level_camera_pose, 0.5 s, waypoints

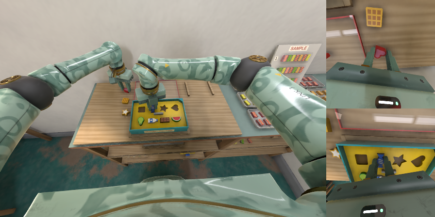R -49 422 293, 0 100 0, 95 0 32, 19. L -213 452 443, -1 100 0, -97 -1 26, 32. Base. Camera 488, 0 83 56, 100 0 0
R488605323500600500595500532019 L447613361499600500403499526032 B500500500

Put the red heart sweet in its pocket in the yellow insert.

R488604323500600500595500532034 L448612360499600500404499528027
